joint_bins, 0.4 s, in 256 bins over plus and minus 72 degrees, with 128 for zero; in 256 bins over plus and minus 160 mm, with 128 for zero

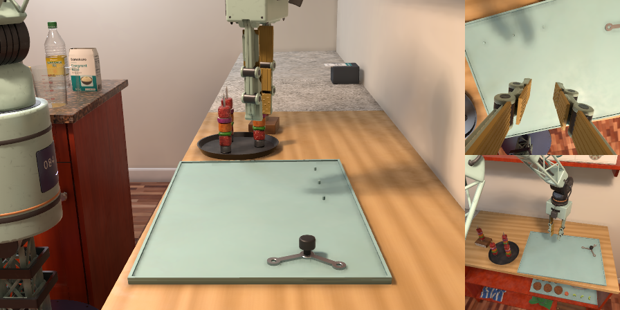R joints 27 35 97 1 49 -7, 727 -352 1078, -1 2 -100, -36 -93 -2, 42. Torso joints 159. Base. Camera 744 -1412 1308, -7 95 -30, 100 6 -3

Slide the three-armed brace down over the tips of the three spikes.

136 139 113 128 132 129 61 128 128 128 128
